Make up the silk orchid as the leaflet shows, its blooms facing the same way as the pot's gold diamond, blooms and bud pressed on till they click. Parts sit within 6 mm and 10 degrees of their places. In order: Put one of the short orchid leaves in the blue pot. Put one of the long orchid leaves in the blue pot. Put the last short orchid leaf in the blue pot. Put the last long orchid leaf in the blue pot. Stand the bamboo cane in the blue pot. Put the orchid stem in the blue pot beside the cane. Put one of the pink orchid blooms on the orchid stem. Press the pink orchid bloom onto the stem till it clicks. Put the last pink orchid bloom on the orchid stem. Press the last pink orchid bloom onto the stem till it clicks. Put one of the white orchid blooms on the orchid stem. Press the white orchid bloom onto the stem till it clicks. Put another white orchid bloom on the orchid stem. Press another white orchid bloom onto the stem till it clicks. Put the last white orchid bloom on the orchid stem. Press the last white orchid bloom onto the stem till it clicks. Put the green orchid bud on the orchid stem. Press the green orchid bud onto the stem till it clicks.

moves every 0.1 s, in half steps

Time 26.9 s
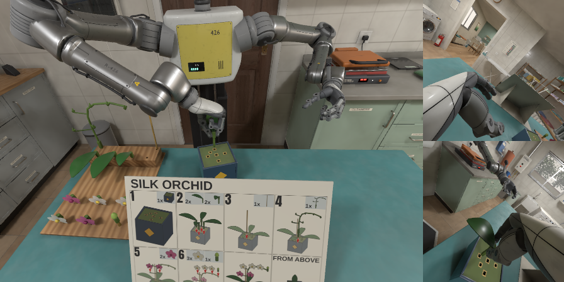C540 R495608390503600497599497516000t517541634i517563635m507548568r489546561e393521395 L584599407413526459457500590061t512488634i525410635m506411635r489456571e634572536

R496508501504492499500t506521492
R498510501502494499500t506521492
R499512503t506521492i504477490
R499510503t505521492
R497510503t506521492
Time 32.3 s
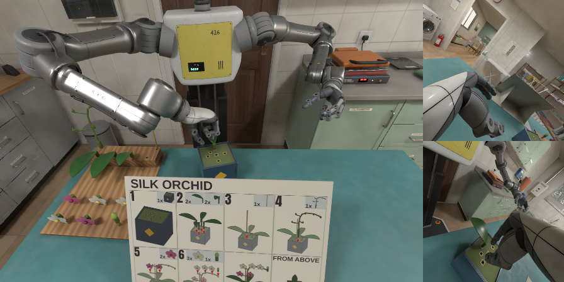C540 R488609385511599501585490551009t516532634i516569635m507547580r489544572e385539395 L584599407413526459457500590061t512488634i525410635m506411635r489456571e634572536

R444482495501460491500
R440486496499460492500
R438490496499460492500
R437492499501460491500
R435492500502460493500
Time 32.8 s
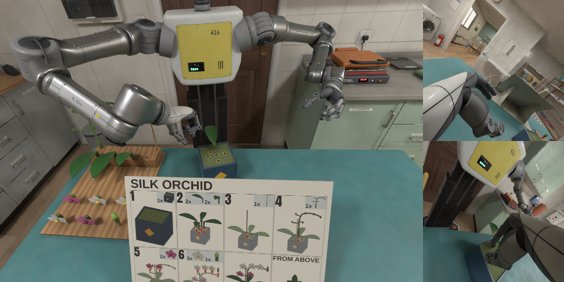C540 R474605384519598506561483578009t516532634i516569635m507547580r489544572e379544399 L584599407413526459457500590061t512488634i525410635m506411635r489456571e634572536

R432496498500460494500
R432498498500460494500
R432498498500462494500
R432500498500462494500
R430502499500460494500
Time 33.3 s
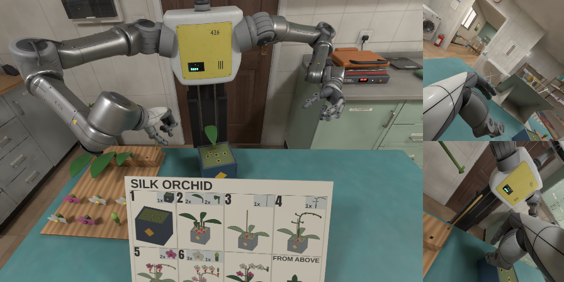C540 R457604383524596513529480594009t516532634i516569635m507547580r489544572e375545401 L584599407413526459457500590061t512488634i525410635m506411635r489456571e634572536

R430502499500460494500
R430504499500460494500
R431506501500460494500
R431506501500460494500
R434506502500460494500e497490503
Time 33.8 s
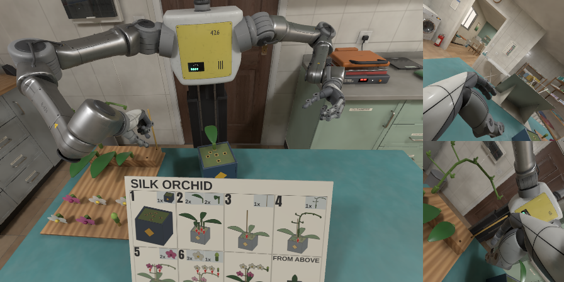C540 R439605383525594522493479598009t516532634i516569635m507547580r489544572e373546403 L584599407413526459457500590061t512488634i525410635m506411635r489456571e634572536

R434508502500460494500
R434508502498460492500e499482503
R434510502498460492500e497468505
R434510504500460494500e503454503
R437510505500460494500e505454503
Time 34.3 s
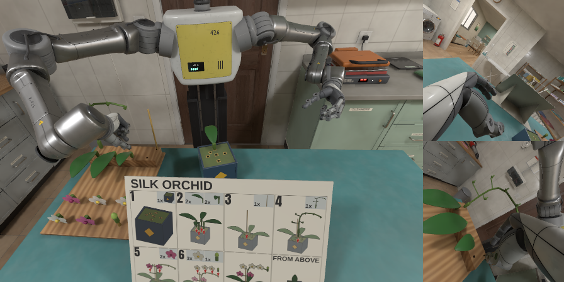C540 R422608384524592531458481589009t516532634i516569635m507547580r489544572e371539405 L584599407413526459457500590061t512488634i525410635m506411635r489456571e634572536

R437512505498460494500e504456505
R437512507498460492500e502454508
R438514509498460492500e504456507
R438514511498460494500e504460507
R441514512498458494500e495474512
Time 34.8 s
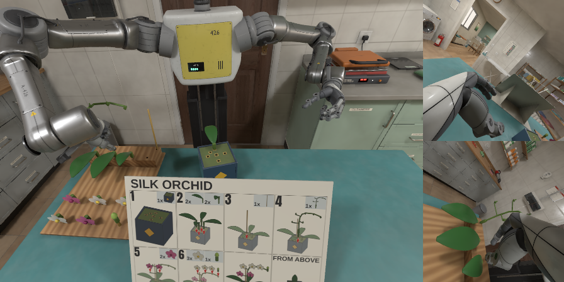C540 R406611386519591538428487568009t516532634i516569635m507547580r489544572e371528407 L584599407413526459457500590061t512488634i525410635m506411635r489456571e634572536

R443514514499458492500e486486517
R444518516499460492500
R445518517499460492500
R450518520498460492500
R453520523498462492500
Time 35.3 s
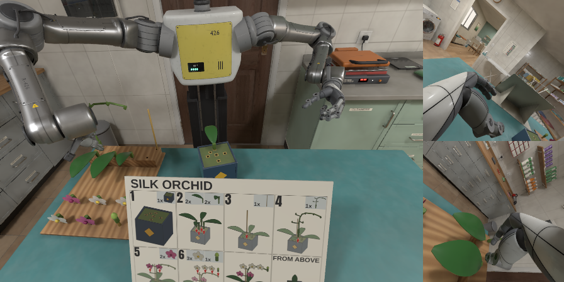C540 R393615389513589543409493541009t516532634i516569635m507547580r489544572e365526414 L584599407413526459457500590061t512488634i525410635m506411635r489456571e634572536

R457522528500462494500
R460524532500462494500
R466526538498470494500
R471526541499482496500
R482522535499492498500
